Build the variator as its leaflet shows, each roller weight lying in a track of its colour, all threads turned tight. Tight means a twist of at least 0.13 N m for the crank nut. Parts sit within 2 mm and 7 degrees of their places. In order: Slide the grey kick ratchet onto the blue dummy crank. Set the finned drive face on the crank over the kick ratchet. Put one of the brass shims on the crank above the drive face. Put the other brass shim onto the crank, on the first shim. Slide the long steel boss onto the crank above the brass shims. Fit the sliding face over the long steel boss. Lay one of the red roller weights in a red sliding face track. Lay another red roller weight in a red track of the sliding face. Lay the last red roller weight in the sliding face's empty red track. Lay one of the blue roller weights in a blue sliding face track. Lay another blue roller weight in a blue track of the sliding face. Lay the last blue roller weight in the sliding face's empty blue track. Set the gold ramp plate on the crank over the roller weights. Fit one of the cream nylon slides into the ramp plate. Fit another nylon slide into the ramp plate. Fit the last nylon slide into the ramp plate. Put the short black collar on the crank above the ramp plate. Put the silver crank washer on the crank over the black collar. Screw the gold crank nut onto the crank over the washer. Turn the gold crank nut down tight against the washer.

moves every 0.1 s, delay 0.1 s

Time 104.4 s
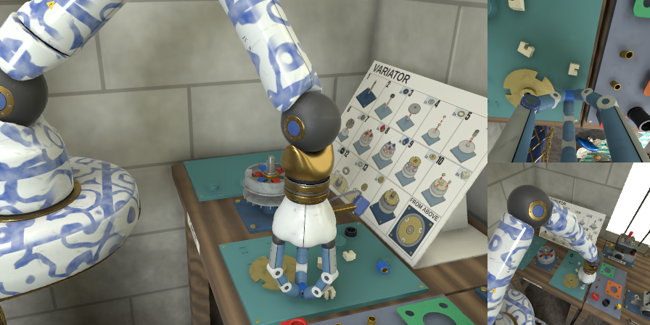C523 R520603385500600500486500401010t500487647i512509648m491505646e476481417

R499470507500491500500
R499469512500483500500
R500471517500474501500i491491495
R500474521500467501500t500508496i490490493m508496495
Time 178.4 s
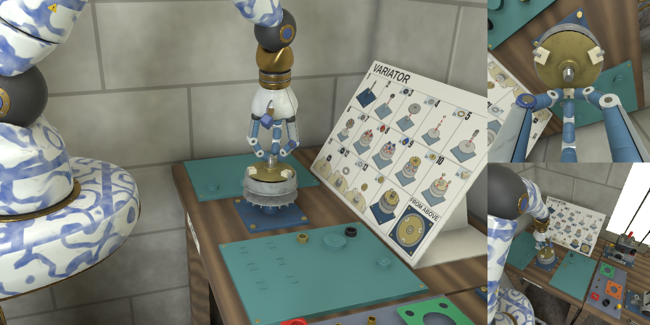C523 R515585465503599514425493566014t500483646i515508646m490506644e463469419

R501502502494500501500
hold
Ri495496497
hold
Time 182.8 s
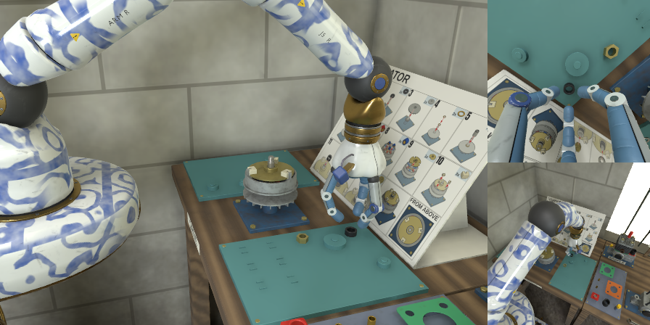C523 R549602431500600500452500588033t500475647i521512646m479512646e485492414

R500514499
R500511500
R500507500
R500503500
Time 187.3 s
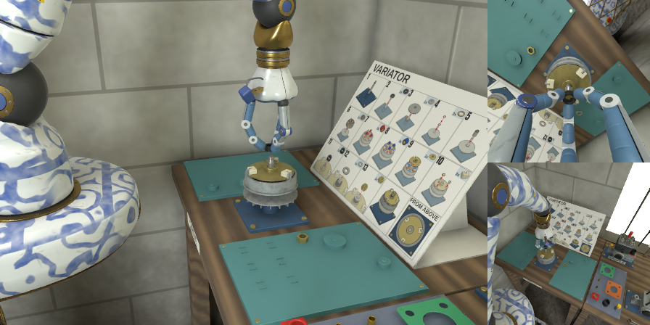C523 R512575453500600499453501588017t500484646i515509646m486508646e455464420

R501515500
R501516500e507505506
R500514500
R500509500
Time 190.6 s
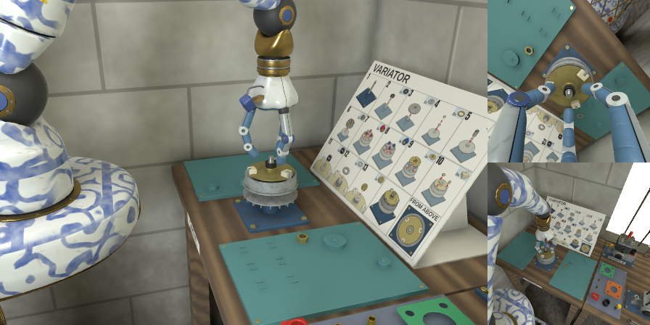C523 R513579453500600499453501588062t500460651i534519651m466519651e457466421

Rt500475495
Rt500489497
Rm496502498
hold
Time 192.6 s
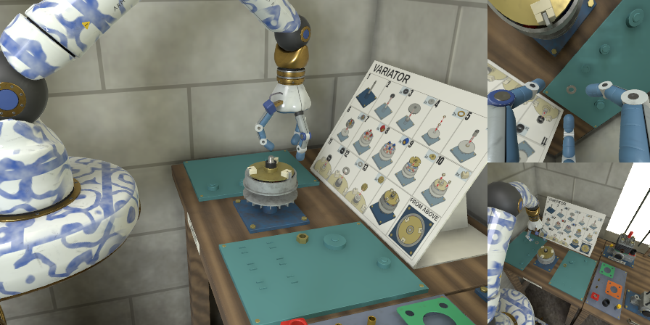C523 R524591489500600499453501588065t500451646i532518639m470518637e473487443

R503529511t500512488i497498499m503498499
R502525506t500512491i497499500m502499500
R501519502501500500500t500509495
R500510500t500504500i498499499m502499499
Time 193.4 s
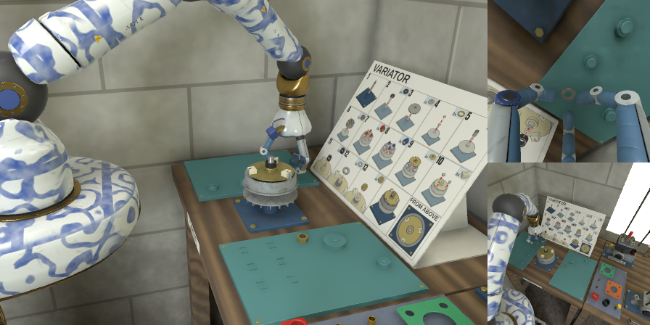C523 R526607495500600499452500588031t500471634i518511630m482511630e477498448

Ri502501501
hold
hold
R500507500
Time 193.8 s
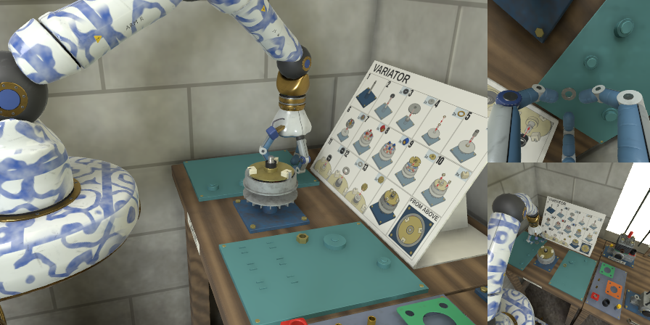C523 R526607495500600499452500588035t500474633i522513632m478513632e477498448

R500513500500500499500
R500513500
R500509500
R500505500
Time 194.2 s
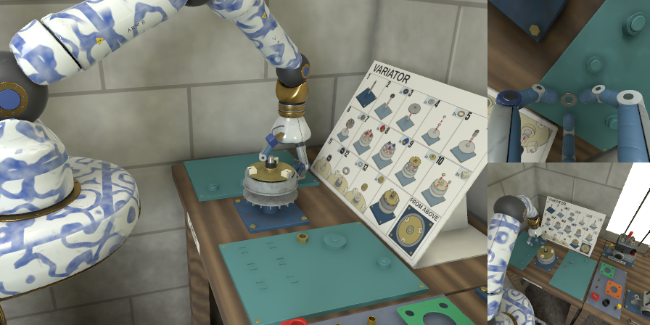C523 R526611495501600499452501588035t500474633i522513632m478513632e478500449

hold
hold
Rt500505500i496498500m504498500
hold
Ri496498500m504498500
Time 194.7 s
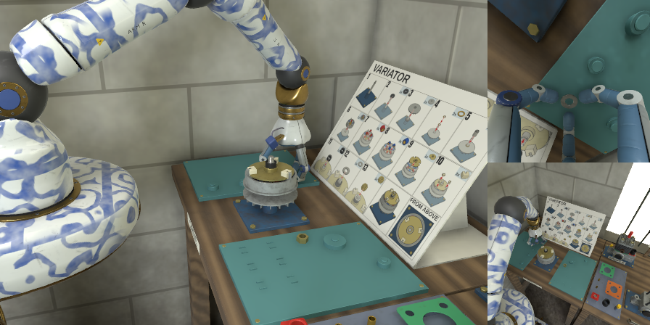C523 R526612495501600499452501588033t500476633i521512632m479513632e478501449

Rt500503500i496498500m504498500
Rt500503500i496498500m504498500
Rt500503500i496498500m504497500
Rt500503500i496498500m504497500
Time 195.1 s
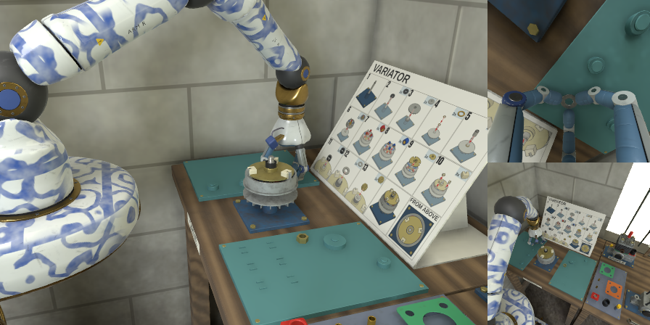C523 R526612495501600499452501588022t500481632i516509632m484510632e478501449

Rt500501500i499499500m501499500
Rt500501499i498499498m502499498
Rt500502498i496497497m504497497
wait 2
R500499499m504498497
R500495499
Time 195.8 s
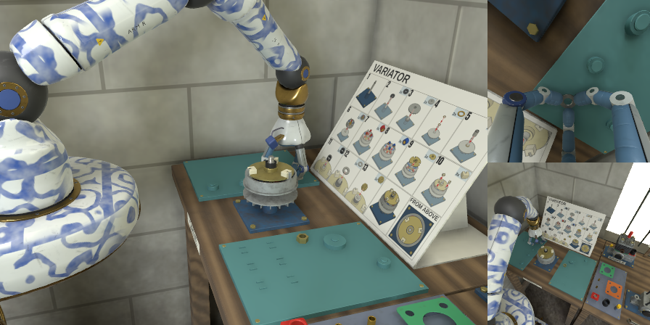C523 R526612495501600499452501588020t500482632i515508632m485509632e478501449

R500490499
R499484499
R497477493
R495469485
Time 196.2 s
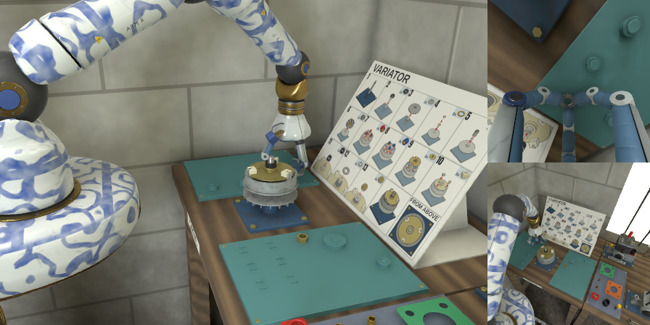C523 R526608495501600500452501588020t500481632i515508632m485508632e477498448

R492465475
R490466467
R488469461
R487472459
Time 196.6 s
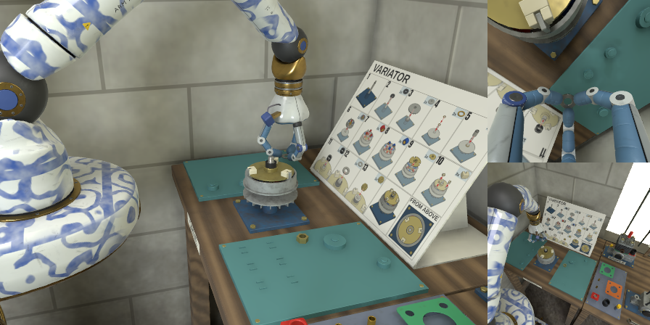C523 R523595485501600500452501588020t500481632i515508632m485508632e472485440

R486475458
R486476457
R487478458
R488481462
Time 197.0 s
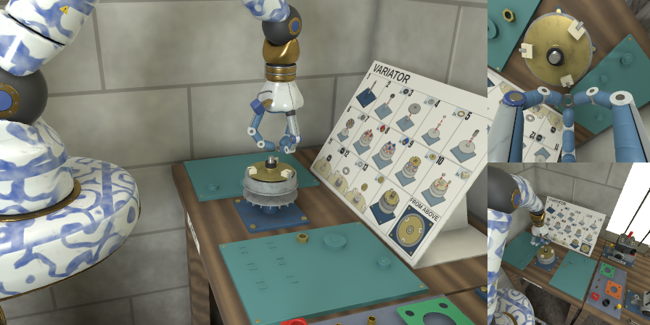C523 R517583467501600500452500588020t500481632i515508632m485508632e464472428

R491488471
R494497481
R497502490
hold
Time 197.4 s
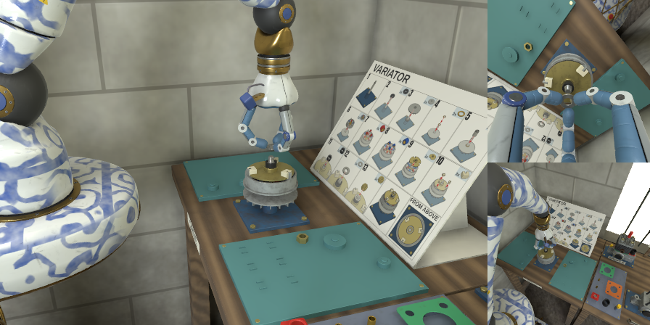C523 R513578454501600500452500588020t500481632i515508632m485508632e457466421

hold
hold
hold
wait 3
R499504500
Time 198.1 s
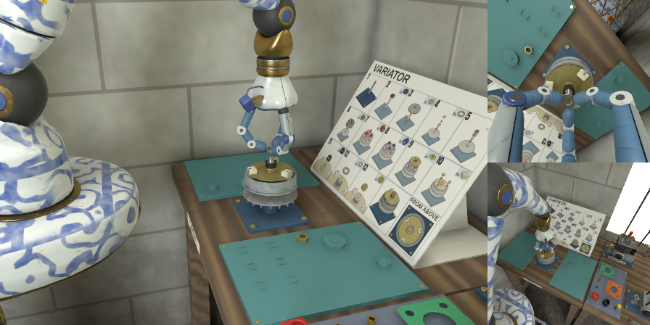C523 R513579454500600500453501588020t500481632i515508632m485508632e457466420

R499508501
R499511501
R499512500
R500509500
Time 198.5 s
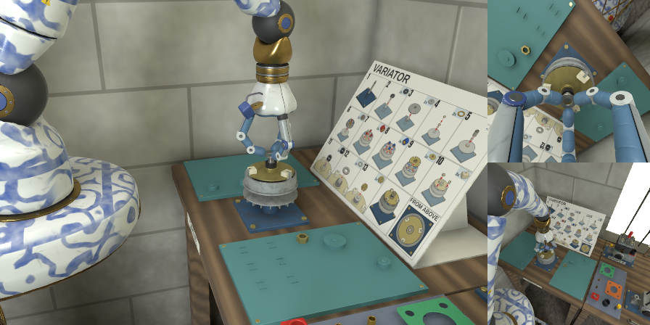C523 R512582454500600500453500588020t500481632i515508632m485508632e459467421

R500506500
R500503500
hold
hold
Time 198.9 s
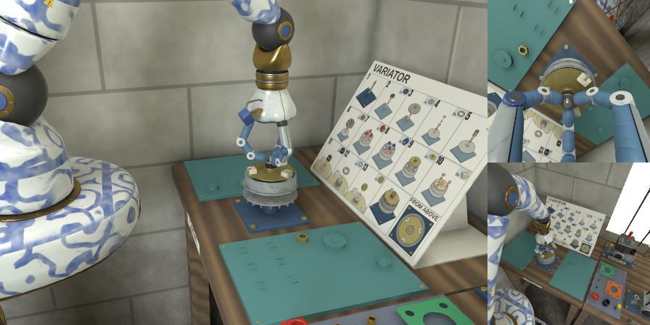C523 R512585454500600500453501588020t500481632i515508632m485508632e460468422

Ri497498498m503499499
Rt500501500i499499500m501500500
Rt500499500i501500500m499500500
Rt500498500i501501500m499501500
Rt500497500i502501500m498501500
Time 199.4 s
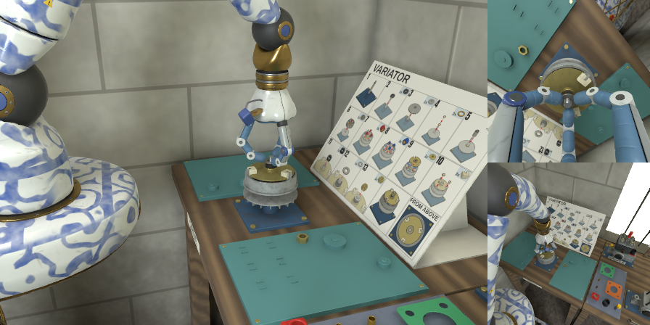C523 R512585454500600500453501588020t500481633i515508633m485509632e460468422

Rt500496500i504503500m496502500
Rm496502500
Ri503502500
hold
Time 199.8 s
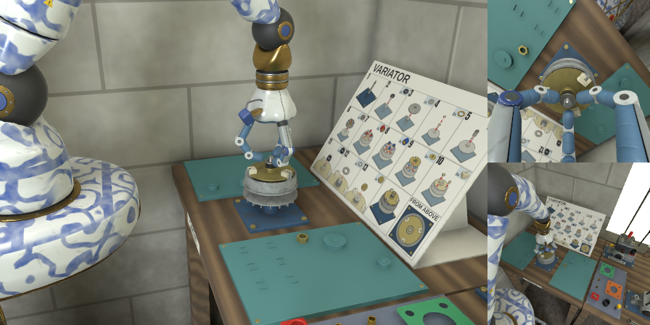C523 R512585454500600500453501588029t500477633i519511632m481511632e460468422

hold
hold
R500495500
R500489500
R500485499
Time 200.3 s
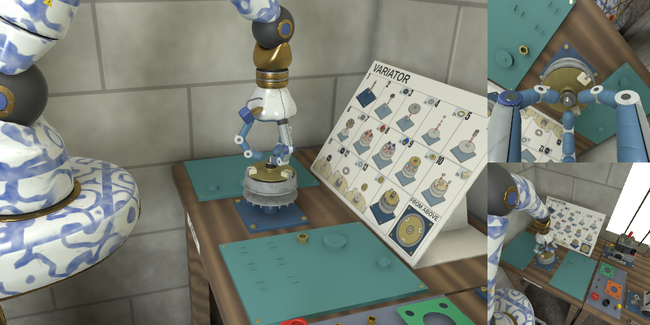C523 R512584454501600500453501588030t500477632i520511633m480511632e460467421

R500486499
R500491500
hold
hold
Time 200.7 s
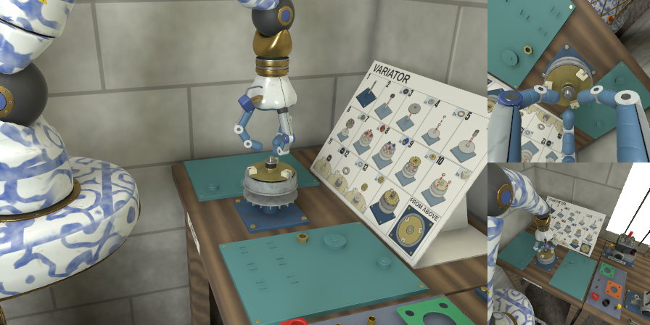C523 R512579454501600500452501588030t500477632i520511633m480511632e457466420

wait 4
Rt500498502i502501502m498502502
Rt500487510i513508511m487508511
Rt500466516i531518516m469518516
Rt500452512i543525512m457525512
Rt500458503i537522503m463522503
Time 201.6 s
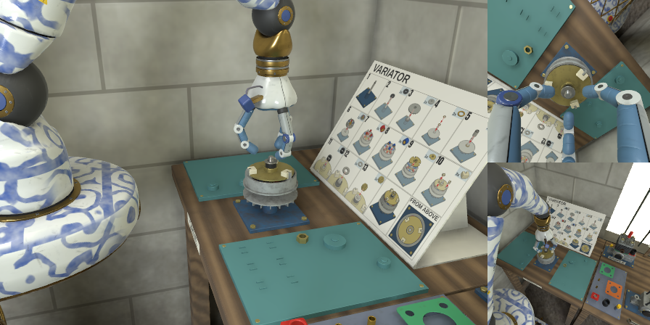C523 R512579454500600500453501588061t500462644i533519644m467519644e457466420

Rt500474497i522513497
Rm491505497
hold
Rt500499500
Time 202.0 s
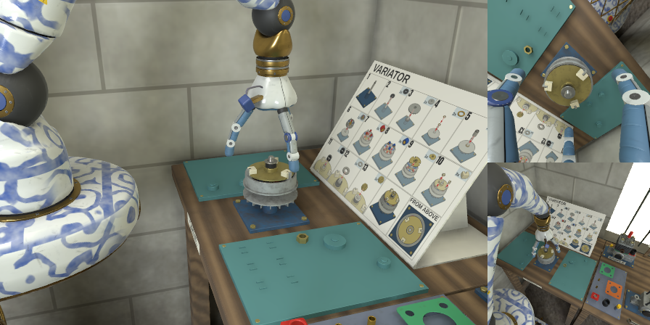C523 R512579454500600500453501588142t500419646i570540647m430541647e457466420

R501499497t500511500i495497500m505497500
R504499491500501500500t500514500i490494500m510494500
R507499486500503500500t500512500i490494500m510494500
R509500482500505500500t500507500i490494500m510494500
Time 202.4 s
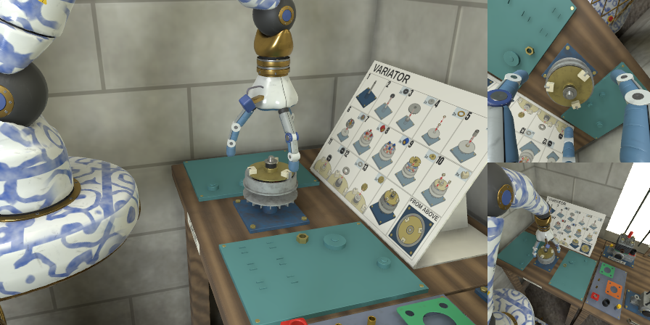C523 R513579452500600500453501588133t500427647i565538647m435538647e457465420

R509501480500507500500t500505500i490494500m510494500
R510501479500508500500t500505500i490494500m510494500
R510502480500509500500t500505500i490494500m510494500
R510504480500509500500t500507500i490494500m510494500
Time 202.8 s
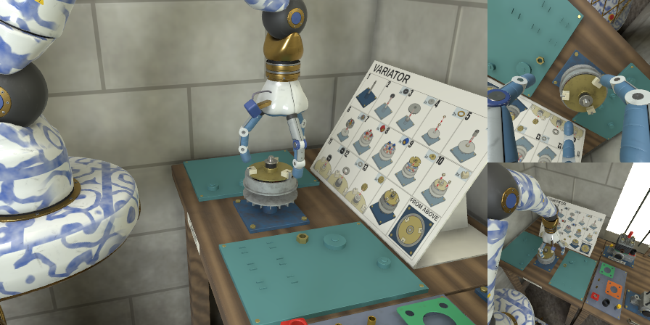C523 R516579445500600500460500592110t500435647i554531647m446531647e458466417

R509506481500509500500t500508500i490494500m510494500e505503499
R509508481500509500500t500508500i490494500m510494500
R509509482500508500500t500508500i490494500m510494500
R508511483500509500500t500508500i490494500m510494500
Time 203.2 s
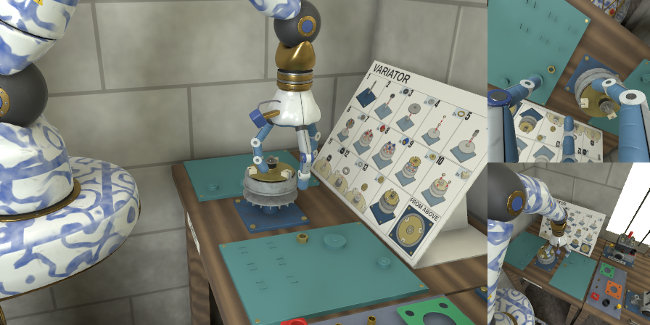C523 R521581436500600500474500597083t500445647i540523647m459523647e461467416

R507514485499509500500t500509500i489494500m511494500
R507516487499508499500t500512500i489494500m511494500
R506518488500509499500t500512500i489494500m511494500
R504519490500509500500t500512500i495497500m505497500
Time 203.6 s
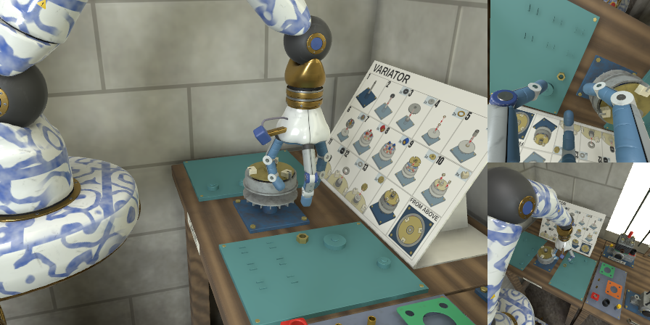C523 R524587429500600499487501599056t500457647i528516647m472516647e465470415

R503521493500508500500t500512500i495497500m505497500
R503521495500507500500t500512500
R501520497500506500500t500505498i491494496m509495496
R500518499500504500500t500502500i499500500m501500500
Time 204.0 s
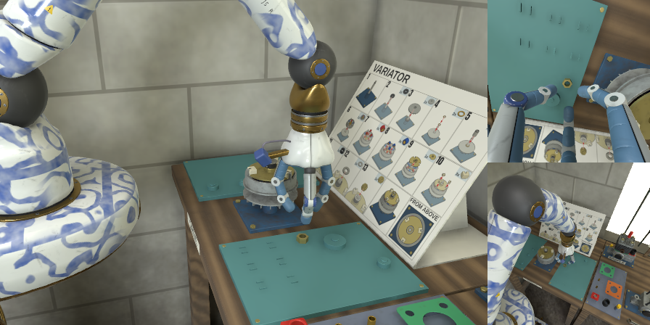C523 R526596426500600500499500600035t500472647i521512647m479512647e470474414

R500512500500502500500t500502500
R500505499
hold
Ri501500500m499500500
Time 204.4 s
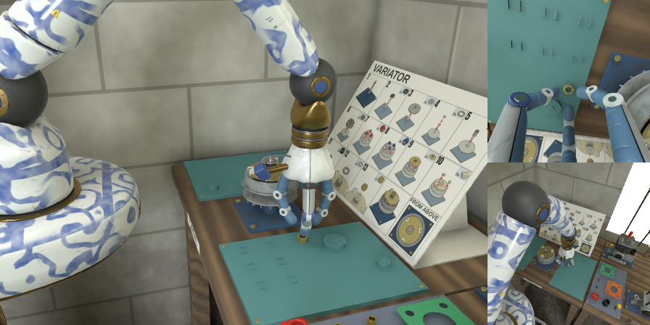C523 R526601425500600500503500600030t500476646i519512647m481512647e473477415

hold
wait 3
R500504500
R500509500
R500513500
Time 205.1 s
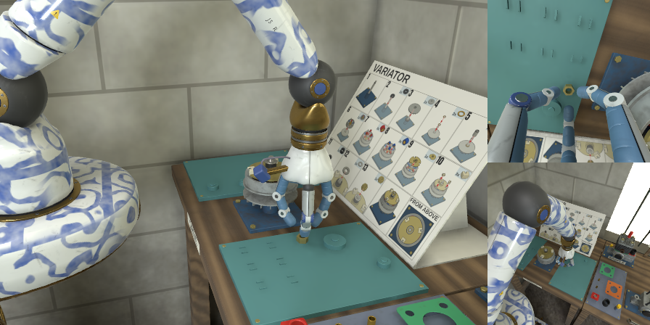C523 R526603425500600500503500600031t500476646i520512647m480512647e474478415

R500514500
R500511500
R500507500
hold
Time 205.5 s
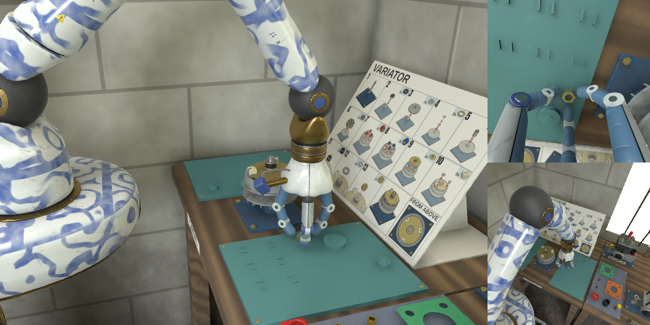C523 R526608425500600500503500600031t500476646i520512647m480512647e476481415

R499501500
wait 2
Rt500504500i496498500m504498500
hold
R500501499t500504500i496497500m505498500
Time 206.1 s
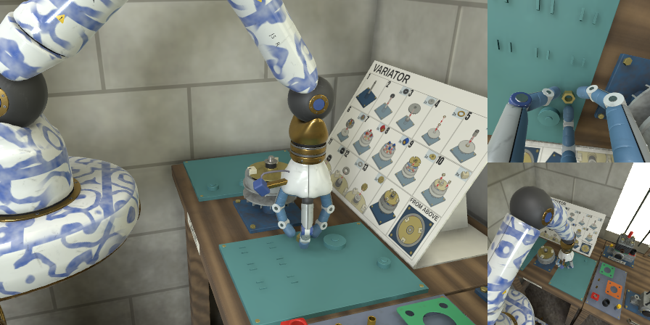C523 R526608425500600500503500600030t500477646i520511647m480511647e477481415

Rt500504500i496497500m505498500
Rt500504500i496497500m504498500
Rt500504500i496498500m504497500
Rt500504500i495498500m504497500
